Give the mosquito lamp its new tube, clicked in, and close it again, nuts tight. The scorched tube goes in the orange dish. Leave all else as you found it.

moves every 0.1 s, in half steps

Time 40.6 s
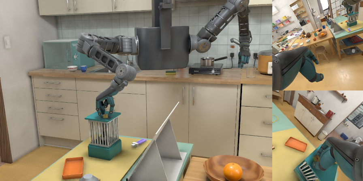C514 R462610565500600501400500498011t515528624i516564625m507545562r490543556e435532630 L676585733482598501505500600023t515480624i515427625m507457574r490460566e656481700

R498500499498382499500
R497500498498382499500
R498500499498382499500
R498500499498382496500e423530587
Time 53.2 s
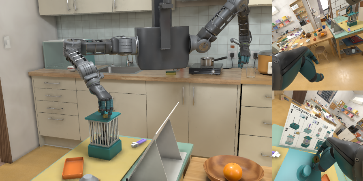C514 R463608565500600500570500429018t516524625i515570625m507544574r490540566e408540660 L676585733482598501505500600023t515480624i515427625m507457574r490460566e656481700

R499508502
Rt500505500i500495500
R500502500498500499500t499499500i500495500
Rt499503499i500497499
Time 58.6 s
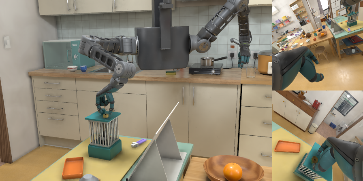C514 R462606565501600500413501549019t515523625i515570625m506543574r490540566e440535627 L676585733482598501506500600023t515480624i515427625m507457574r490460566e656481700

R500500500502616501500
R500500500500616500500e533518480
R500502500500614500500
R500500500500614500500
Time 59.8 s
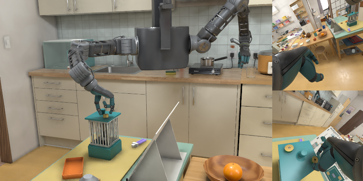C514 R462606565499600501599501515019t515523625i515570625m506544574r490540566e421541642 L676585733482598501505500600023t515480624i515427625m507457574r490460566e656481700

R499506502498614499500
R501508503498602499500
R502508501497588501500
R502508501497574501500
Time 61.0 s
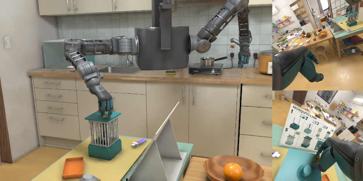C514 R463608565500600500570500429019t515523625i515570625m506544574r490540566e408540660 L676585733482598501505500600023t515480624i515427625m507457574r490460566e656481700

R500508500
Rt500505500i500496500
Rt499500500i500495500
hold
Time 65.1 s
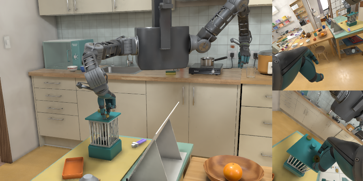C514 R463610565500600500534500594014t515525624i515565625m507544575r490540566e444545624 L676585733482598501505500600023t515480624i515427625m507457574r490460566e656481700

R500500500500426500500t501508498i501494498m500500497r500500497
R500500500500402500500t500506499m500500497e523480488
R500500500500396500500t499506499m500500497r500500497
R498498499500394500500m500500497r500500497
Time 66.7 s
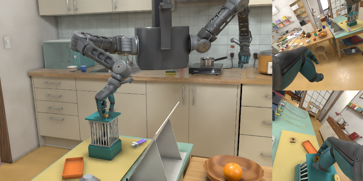C514 R463608565500600500417500444012t515527624i515563625m507544565r490542557e424530640 L676585733482598501505500600023t515480624i515427625m507457574r490460566e656481700

R497490498500458500500
R497488498500458500500
R497488498499460497500
R497492498499472497500
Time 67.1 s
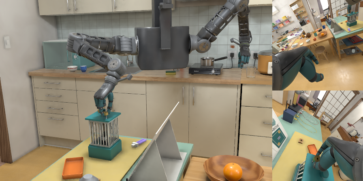C514 R462606564499600500438500421011t515528624i515564625m507544565r490542557e417532647 L676585733482598501505500600023t515480624i515427625m507457574r490460566e656481700

hold
R501498498
hold
R502498501
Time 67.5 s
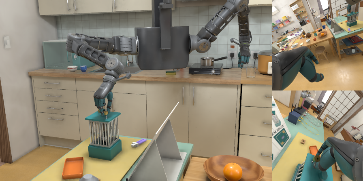C514 R462606564500600500442500418011t514528624i515564625m507544565r490542557e416532648 L676585733482598501505500600023t515480624i515427625m507457574r490460566e656481700

R526490499500500500500
R562480497
R595502496
R610542495500498500500e571498428
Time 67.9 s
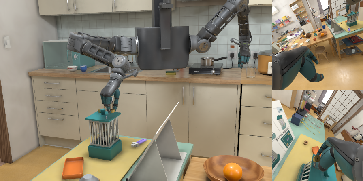C514 R473604564500600500443500418011t514528624i515564625m507544565r490542557e422530642 L676585733482598501506500600023t515480624i515427625m507457574r490460566e656481700

R594586498e571518431
R566614499e561536443
R532632500
R512638500
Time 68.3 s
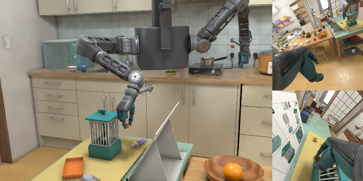C514 R488626563500600500443500418011t514528624i515564625m507544565r490542557e435537630 L676585733482598501506500600023t515480624i515427625m507457574r490460566e656480700

R500640500
R497638501
R497620501
R499596502
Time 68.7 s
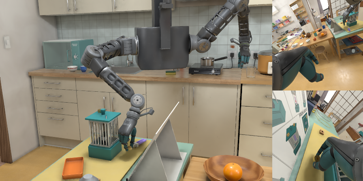C514 R488653563500600501443500418011t514528624i515564625m507544565r490542557e443551626 L676585733482598501506500600023t515480624i515427625m507457574r490460566e656480700

R497558501
R497528501
R497508498
hold
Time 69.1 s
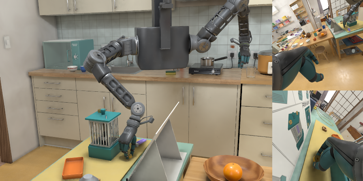C514 R488661563500600500443500418011t514528624i515563625m507544565r490542557e445556625 L676585733482598501505500600023t515480624i515427625m507457574r490460566e656480700

hold
Rt502506499
R500500500t500502500i500498500
Rt500499500i500501500
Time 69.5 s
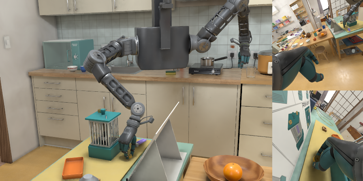C514 R488661563500600500443500418012t515527624i515563625m507544565r490542557e445556625 L676585733482598501505500600023t515480624i515427625m507457574r490460566e656481700

Rt499498500i500503500
Rt500497500i500504500
R500492500
R500446500t500499500i500503500e485464502
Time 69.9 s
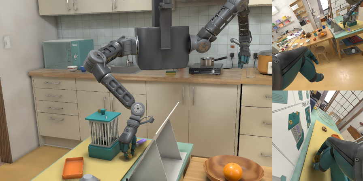C514 R488661563500600500443500418016t515524624i515567625m507544565r490542557e445556625 L676585733482598501505500600023t515480624i515427625m507457574r490460566e656481700

R498394499i500503500m500500503r500499502e466434510
R498362496m500499506r500499505e458422517
R497360498i500502500m499500506r500498506e460428520 Le499502497
R500362500m499500505r500499505
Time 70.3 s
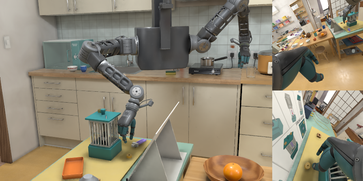C514 R488636563500600499443500418018t515524624i515570625m507543570r490541562e437542628 L676585733482598501505500600023t515480624i515427625m507457574r490460566e656481700

R500362500502502501500t501499500r500499504
R496364502502518501500m500500502
R490370506502540501500m500500502
R481400512502572501500
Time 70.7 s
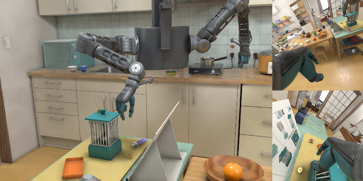C514 R487609564500600500433500426019t515523624i515571625m506543573r490540566e433530632 L676585733482598501505500600023t515480624i515427625m507457574r490460566e656481700

R475432518502600501500e542478476
R473460521502614501500e547490472
R472474520501618503500e547498472
R469484521501618503500e544490477
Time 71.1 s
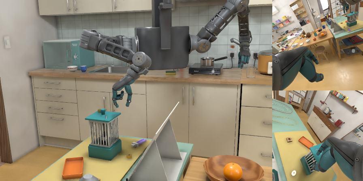C514 R481598568501600500400501491019t515523624i515571625m506543574r490540566e441528628 L676585733482598501505500600023t515480624i515427625m507457574r490460566e656481700

R471490522501618503500e541482482
R470492519501618503500e525494489
R470496519502618501500e506514494
R469498521502618501500
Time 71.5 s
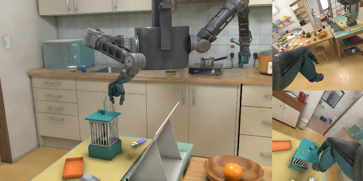C514 R475596572501600500427500568019t515523624i515571625m506543574r490540566e445527625 L676585733482598501505500600023t515480624i515427625m507457574r490460566e656481700

R469500521502618501500
R469502521502616501500
R469502521502616501500
R469500521502616501500e434506545
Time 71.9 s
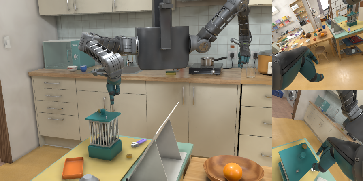C514 R469596577500600500501500600019t515523624i515571625m506543574r490540566e437532629 L676585733482598501505500600023t515480624i515427625m507457574r490460566e656481700

R469500521499616502500e421506558
R469500521499616502500e411512575
R468500523500616500500
R468500523500616500500
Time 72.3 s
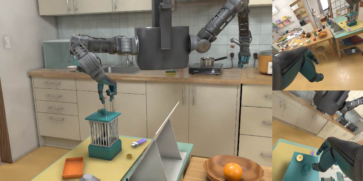C514 R462596581499600500575500567019t515523624i515571625m506543574r490540566e420533643 L676585733482598501505500600023t515480624i515427625m507457574r490460566e656481700

R468500523500616500500
R469500521500616500500
R469502521500614500500
R471506522500610500500
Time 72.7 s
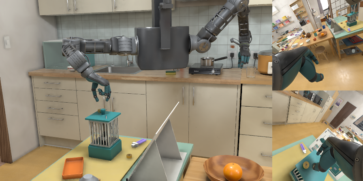C514 R456596586499600501600501490019t515523624i515571625m506543574r490540566e405539667 L676585733482598501505500600023t515480624i515427625m507457574r490460566e656481700

R474510520497600501500
R485520514498568499500
R494528506498534499500
R497522501500512500500
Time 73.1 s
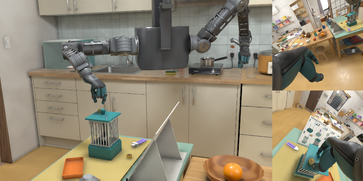C514 R453600588500600500582500443019t515523624i515571625m506543574r490540566e401544683 L676585733482598501505500600023t515480624i515427625m507457574r490460566e656481700

hold
hold
hold
hold
R504516500
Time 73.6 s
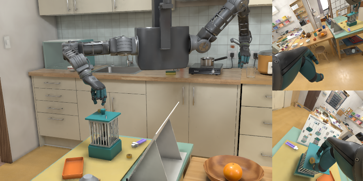C514 R452601588500600500581500442019t515523624i515571625m506543574r490540566e401544683 L676585733482598501505500600023t515480624i515427625m507457574r490460566e656481700

R507532500
R506538501
R502530501
R500520500
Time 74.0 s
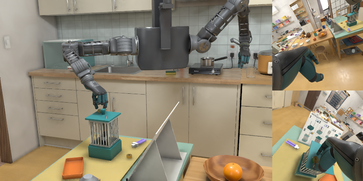C514 R453608589500600500581500442019t515523624i515571625m506543574r490540566e401545682 L676585733482598501505500600023t515480624i515427625m507457574r490460566e656481700

R500512500
R500506500
hold
hold
R500504500t500505500i500496500
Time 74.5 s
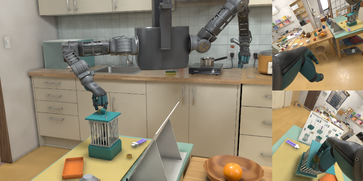C514 R453609589500600500581500442019t515523624i515571625m506543574r490540566e401545682 L676585733482598501505500600023t515480624i515427625m507457574r490460566e656481700

R499508502
Ri500496500
Rt500504500i500496500
Ri499500500
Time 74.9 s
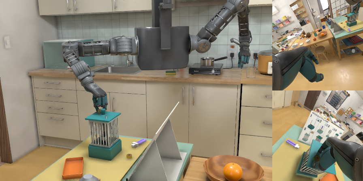C514 R453610589500600500581500442012t516528624i515567626m506543574r490540566e401545682 L676585733482598501505500600023t515480624i515427625m507457574r490460566e656481700

R500500500500494500500t500504500
R500500500500464500500t500503499i501495499
R500500500500430500500t500507498i501489498m500500497r500501498
R503500499500404500500t500510497i502485496r500500497
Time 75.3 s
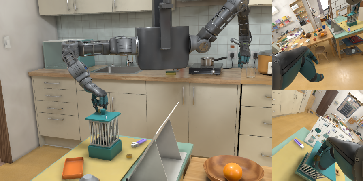C514 R453610589500600500596500471010t516530624i515566625m506543572r490540565e402543677 L676585733482598501505500600023t515480624i515427625m507457574r490460566e656481700

R503500502500390500500m500500497r500500497
R503500502500382500500t500512496i502486496m500500497r500500497e543478400
R502500501501380498500i502488497m500500497r500500497
R502498501500378500500m500500497r500500497
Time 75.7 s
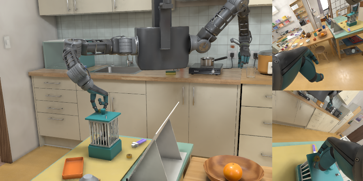C514 R453610589500600500586500551010t515528624i515564625m506544569r490540561e410540657 L676585733482598501506500600023t515480624i515427625m507457574r490460566e656481700

R503500502500378500500m500500497r500500497
R502500504500378500500e554486428
R501500503500378500500t501514497m500500497r500501498e552474440
R501500503499378502500
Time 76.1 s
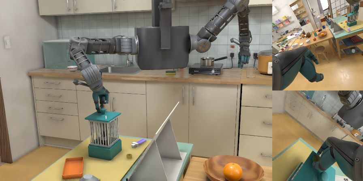C514 R453610589501600500517500599011t516528624i515563625m506544565r490541558e421537642 L676585732482598501506500600023t515480624i515427625m507457574r490460566e656480700

R499498502499378502500
R499500502501378503500m500501498r500501499
R499500502501378503500e506480497
R499500502499378502500
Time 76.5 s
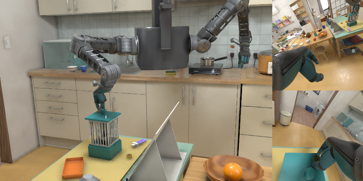C514 R453610589500600500436500577011t517528625i515563625m506545563r490542557e425533639 L676585732482598501505500600023t515480624i515427625m507457574r490460566e656481700

R497500501500378500500t499514496r499501499
R497500501500378500500
R497500501498378499500
R497502501498378499500
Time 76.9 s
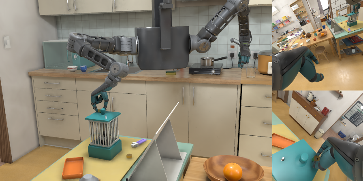C514 R453610589500600501400500502011t517528625i515563625m506545563r489543556e419531645 L677585732482598501505500600023t515480624i515427625m507457574r490460566e656481700

R497502501498376499500e434530589
R497500501498376499500e429550609
R497500501498378499500
R498500499497380498500
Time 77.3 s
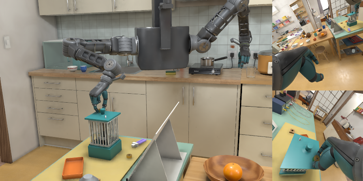C514 R453610589499600502434501425011t517528624i515564625m506545563r489543556e406539665 L676585733482598501505500600023t515480624i515427625m507457574r490460566e656481700

R500500500498386496500
R498500499497400498500t498514496
R498500499497438498500
R498498499497476498500
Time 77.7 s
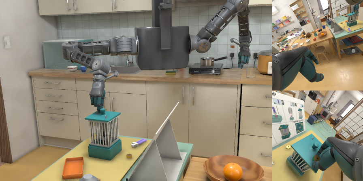C514 R453610589499600501485501401011t517529624i515564625m506545563r489543556e401545682 L676585733482598501505500600023t515480624i515427625m507457574r490460566e656481700

hold
hold
R498498499t498510498i501492498
R500496500t499503499i500498499
R500490500t500499500i500501500
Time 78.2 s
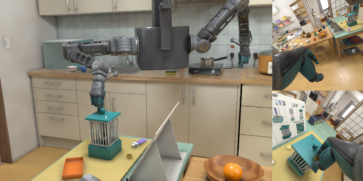C514 R453610589499600501485501401012t517528624i515565625m506545563r489543556e401545683 L676585733482598501505500600023t515480624i515427625m507457574r490460566e656481700

R500484500498506499500t500496500i500503500
R501482498498542499500t500495500i500504500
R503486499500580500500i500503500
R505490499499606502500t499498500i500502500m500499505r500498504
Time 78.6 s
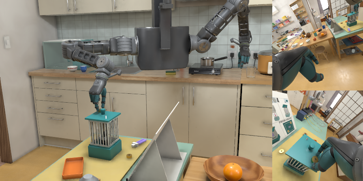C514 R453607589500600501450501413018t517523624i515569625m506545563r489543556e402543677 L676585733482598501506500600023t515480624i515427625m507457574r490460566e656481700

R503492499499616502500i500501500m500500506r500499505
R501494498499622502500i500501500m500500506r501499505
R501498498499622502500t499500500m500500503r501499506e561476390
R503500499501622503500m500500502
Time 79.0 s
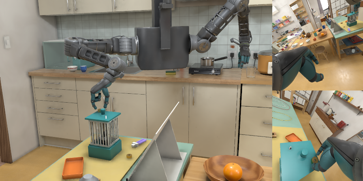C514 R453606589501600500402501480019t516523624i515570625m506544570r490541563e411538655 L676585733482598501506500600023t515480624i515427625m507457574r490460566e656481700

R502500501501622503500m500500502r500499504
R502500501501622503500m500500502e551490437
R502500501501622503500m500500502e546478450
R501498498499622502500m500500502e535482465
